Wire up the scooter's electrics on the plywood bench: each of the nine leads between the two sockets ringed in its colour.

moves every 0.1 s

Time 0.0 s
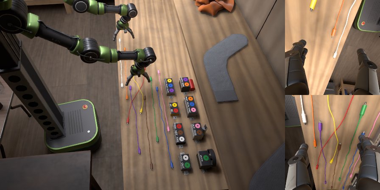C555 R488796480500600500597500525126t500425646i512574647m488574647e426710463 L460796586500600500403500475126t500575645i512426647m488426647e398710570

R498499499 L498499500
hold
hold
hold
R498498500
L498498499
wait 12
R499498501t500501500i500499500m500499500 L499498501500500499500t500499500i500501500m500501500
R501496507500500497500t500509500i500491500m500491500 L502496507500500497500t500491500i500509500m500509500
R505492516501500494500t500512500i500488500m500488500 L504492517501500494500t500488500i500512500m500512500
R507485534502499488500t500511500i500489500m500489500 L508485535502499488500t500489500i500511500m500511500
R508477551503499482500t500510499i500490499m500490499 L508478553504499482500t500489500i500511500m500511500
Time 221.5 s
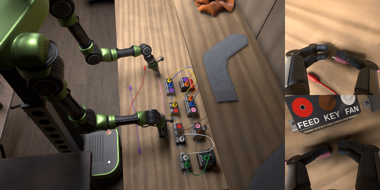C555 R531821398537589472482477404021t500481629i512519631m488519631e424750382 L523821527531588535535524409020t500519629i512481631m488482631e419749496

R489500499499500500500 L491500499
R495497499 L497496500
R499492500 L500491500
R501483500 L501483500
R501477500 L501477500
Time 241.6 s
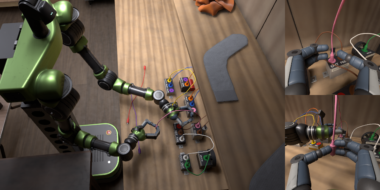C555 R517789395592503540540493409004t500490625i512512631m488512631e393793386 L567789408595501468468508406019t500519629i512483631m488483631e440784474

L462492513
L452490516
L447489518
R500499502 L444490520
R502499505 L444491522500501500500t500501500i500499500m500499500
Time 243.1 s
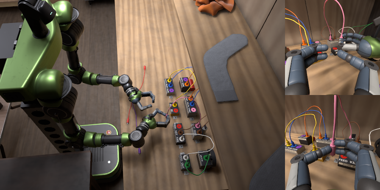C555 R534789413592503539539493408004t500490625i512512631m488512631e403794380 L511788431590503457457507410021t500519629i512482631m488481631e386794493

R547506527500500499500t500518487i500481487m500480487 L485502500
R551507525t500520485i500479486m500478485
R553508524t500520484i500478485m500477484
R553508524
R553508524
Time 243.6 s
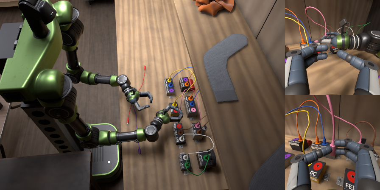C555 R555793423592502539539493408004t500491624i512512631m488512631e422794380 L508789431590502456456506410021t500519629i512482631m488481631e383793494

R553507523499500500500
R551507523
R548506521498500500500 L499499500
R539505518
R528503513
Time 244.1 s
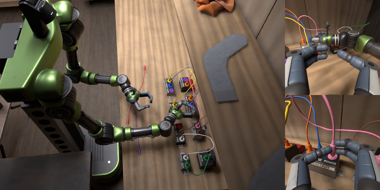C555 R574796431592502539539491408004t500491624i512512631m488512631e442789383 L508788431590502456456506410021t500519629i512482631m488481631e383793494

R516501507
Rt500518487i500480487m500480486
Rt500515490i500483489m500482488
Rt500514492i500484490m500483490
hold
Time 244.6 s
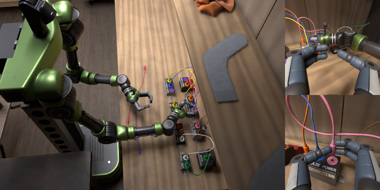C555 R577796432592502539539491408004t500491625i512512631m488512631e447787384 L508788431590502456456506411021t500519629i512482631m488481631e383793494

hold
R498503500
R498506500
R498508500500500499500
R499508500
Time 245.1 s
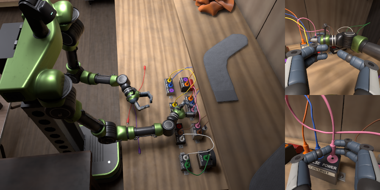C555 R577798433592502539539491408004t500490625i512512631m488512631e447787384 L508788431590502456456506411021t500519629i512482631m488481631e383793494

R500507501
R501507501
R500508501
R498509500
R497511500
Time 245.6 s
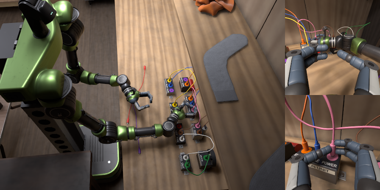C555 R577800433592501539539491408004t500490625i512512631m488512631e448787384 L508788431590502456456506411021t500519629i512482631m488481631e383793494

R496514500t500517488i500482488m500481487
R497517500t500519485i500480486m500479485
R496518500t500521483i500478484m500477483
R496520500
R496521499t500520484
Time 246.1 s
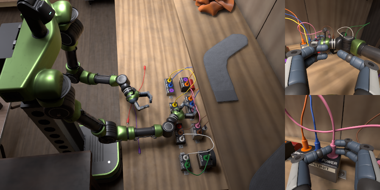C555 R577802433592500539539490408004t500491625i512512631m488512631e448787384 L508788431590502456456506411021t500519629i512482631m488481631e383793494

R496521499
hold
hold
hold
R497512500
R498506500500500501500
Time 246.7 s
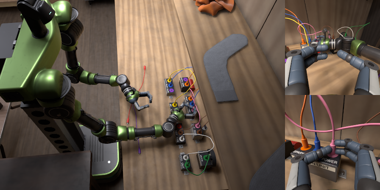C555 R577802433592500539539490408004t500491625i512512631m488512631e448787384 L508788431590502456456506410021t500519629i512482631m488481631e383793494

R499503500500500500500
R499500500500500499500t500516488i500482489m500482489
R499500500t500506497i500493497m500493497
Rt500499500i500501500m500501500
Rt500498500i500502500m500502500
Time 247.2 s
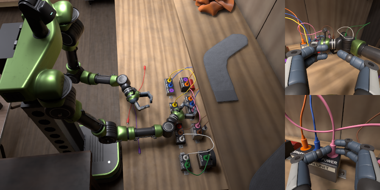C555 R577802433592500539539490408006t500490625i512513632m488513632e448787384 L508788431590502456456506411021t500519629i512482631m488481631e383793494

Rt500497500i500503499m500503500
Rt500497500i500503499m500503499
Rt500497500
R499499500
Rt500501500m500501500
Rt500500501i500501500m500502500
Rt500498503
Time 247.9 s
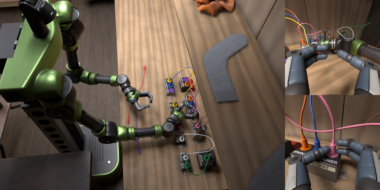C555 R577802433592500539539490408014t500486626i512517631m488517631e448787384 L508788431590502456456506410021t500519629i512482631m488481631e383793494

Rt500496504m500501500
R499498500t500496503
R497495499
R495493499
R493491498
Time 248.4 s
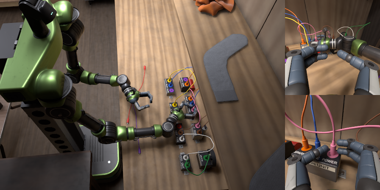C555 R576801433592500539539490408019t500482629i512518631m488518631e447787384 L508788431590502456456506411021t500519629i512482631m488481631e383793494

R491490497
R485488494
R478486490t500498501m500501500
R467484486501500500500
R458484481t500499500
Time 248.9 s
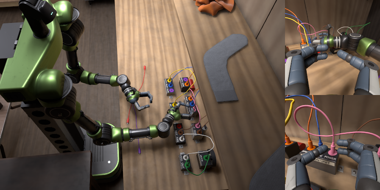C555 R569796429592500539539490408021t500481630i512518631m488519631e440790383 L508788431590502456456506411021t500519629i512482631m488481631e383793494

R449485478501500501500
R444487475501500501500
R441488475501499501500
R441488474501500501500 L499500500
R442488476501500501500
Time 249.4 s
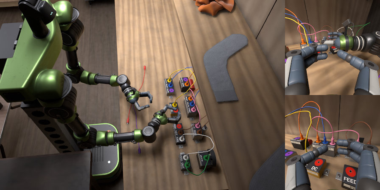C555 R547792420592501539539492408020t500481629i512518631m488519631e419794380 L508788431590502456456506411021t500519629i512482631m488481631e383793494

R446489477501500501500 L499500499
R456491481501500501500
R468493487
R481496492 L499500500
hold
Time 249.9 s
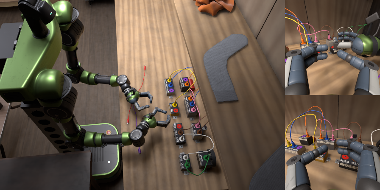C555 R533789414592502539539493408020t500481629i512518631m488519631e403794380 L508788431590502456456506411021t500519629i512482631m488481631e383793494

hold
R498499500
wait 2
R499498500 L499498500
R499494500e500495500 L499494500e500495500
R499488500e500489500 L499488500e500489500
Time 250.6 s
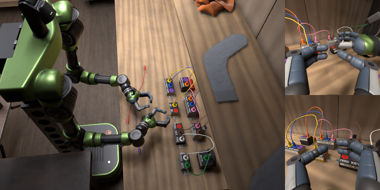C555 R532788414592502539539493408020t500481629i512518631m488519631e402794380 L508788431590502456456506410021t500519629i512482631m488481631e383793494

R499481500e500481500 L499481500e500481500
R499474500e500476500 L499474500e500476500
R498468500e501473500 L498468500e500473500
R499465500e501472500 L499465500e500472500
R499466500e501471500 L499467500e500471500
